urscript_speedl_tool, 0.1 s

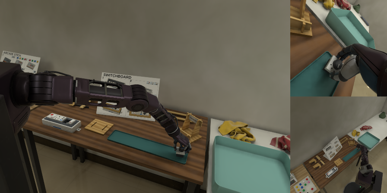R 239 674 772, 0 100 0, 99 0 -17, 39, tips 13 13 104, 20 65 105, 5 65 105, -8 34 48, -18 34 44. Base. Camera 722, 3 44 90, 100 -7 0

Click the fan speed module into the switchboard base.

speedl(in_tool([0.037, -0.080, -0.145, 0.05, -0.05, -0.33]), a=5)
rq_move(177)
set_thumb([0.000, 0.000, 0.000])
set_index([0.000, 0.000, 0.000])
set_middle([0.000, 0.000, 0.000])
set_ring([0.000, 0.000, 0.000])
set_little([0.000, 0.000, 0.000])
set_base([0.000, 0.000, 0.00])
